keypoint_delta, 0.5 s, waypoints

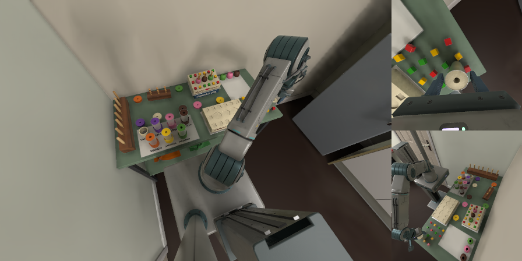R 496 651 576, 0 100 0, 98 0 -19, 64. Base. Camera 733, 0 88 48, 100 0 0

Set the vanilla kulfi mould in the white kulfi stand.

R488473497524499496477499505 B500500500
